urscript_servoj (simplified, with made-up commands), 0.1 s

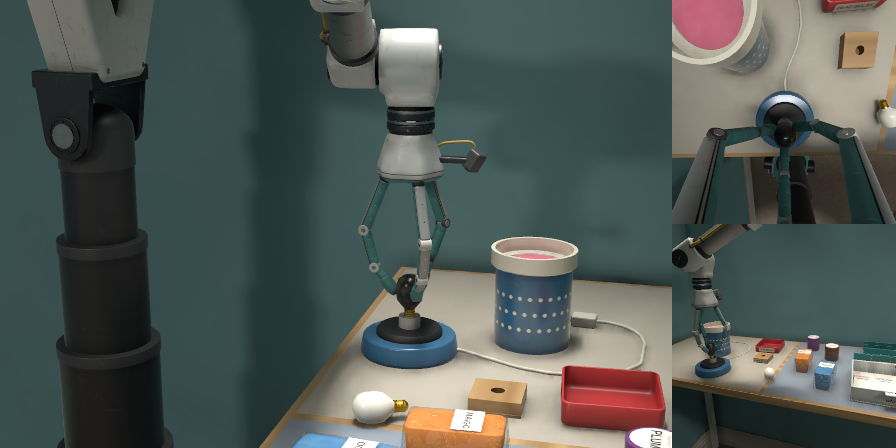R joints 88 10 -122 112 75 -61 -139, 413 84 88, 0 0 -100, -42 -91 0, 28, tips 0 -19 199, 20 9 200, -16 11 199. Torso joints 497. Base. Camera 823 -1137 505, -37 89 -25, 92 38 -1
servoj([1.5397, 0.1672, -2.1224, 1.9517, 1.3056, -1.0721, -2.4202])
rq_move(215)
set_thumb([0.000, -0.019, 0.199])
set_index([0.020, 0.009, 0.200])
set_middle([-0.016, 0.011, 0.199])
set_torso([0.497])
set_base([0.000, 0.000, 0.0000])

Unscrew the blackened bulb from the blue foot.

servoj([1.5546, 0.1638, -2.1358, 1.9582, 1.3123, -1.0548, -2.6185])
rq_move(237)
set_thumb([0.000, -0.004, 0.194])
set_index([-0.002, -0.001, 0.192])
set_middle([0.003, 0.002, 0.192])
set_base([0.000, 0.000, -0.0001])
